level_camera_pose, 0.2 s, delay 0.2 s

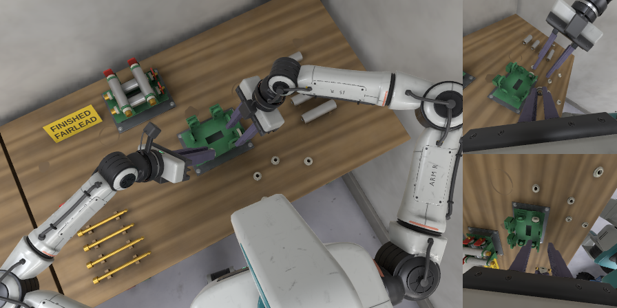R 7 971 295, -38 91 -19, 46 0 -89, 42. L -66 945 235, 63 71 32, 76 -47 -45, 14. Base. Camera 1128, 0 97 24, 100 1 0
R502743324462591481546500411042 L483736309563571532576453455014 B500500500

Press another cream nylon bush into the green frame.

R497737317441574470546500411042 L484737309563571532576453455000
